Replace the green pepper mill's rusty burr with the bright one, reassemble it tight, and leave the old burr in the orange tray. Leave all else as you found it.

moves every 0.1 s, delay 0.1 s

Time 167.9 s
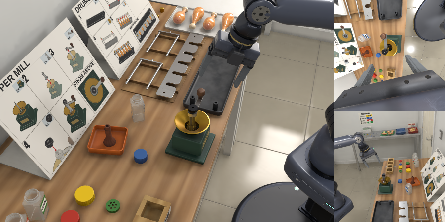C545 R533674455469595502595531491089e636616448

done
